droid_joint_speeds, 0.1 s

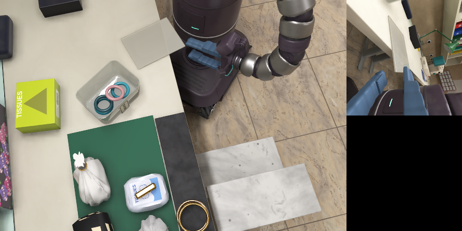R joints -36 21 -29 22 5 32 -104, 278 84 753, 1 -97 -23, -14 -23 96, 45. Torso joints 24. Camera 893 409 1876, -29 -19 -94, -53 85 -1

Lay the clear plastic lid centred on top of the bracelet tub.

[-0.15, 0.18, 0.07, -0.03, -0.42, 0.08, 0.04, 0.61, -0.010]
